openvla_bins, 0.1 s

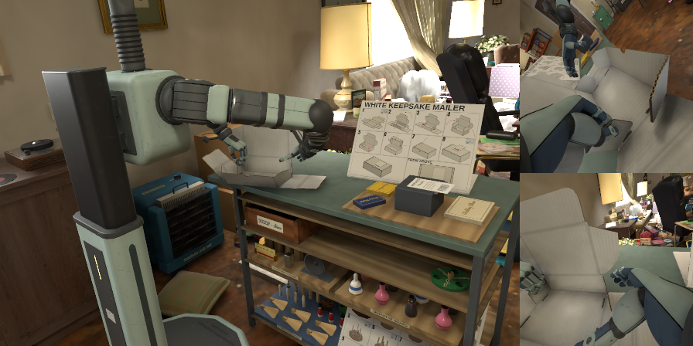R 107 -55 1446, -69 44 58, 56 -18 81, 81, tips 13 -23 96, 18 101 97, 3 102 98, -11 102 95. L -86 -41 1597, 11 90 41, -90 -9 42, 0, tips 13 -34 104, 16 -44 105, 4 -43 105, -10 -42 102. Base. Camera 1283, -9 -93 -35

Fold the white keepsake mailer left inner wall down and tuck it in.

128 128 129 128 127 128 255 128 128 128 128 128 128 128 128 128 128 128 128 128 128 128 128 128 128 0 128 128 128 128 128 128 128 128 128 128 128 128 128 128 128
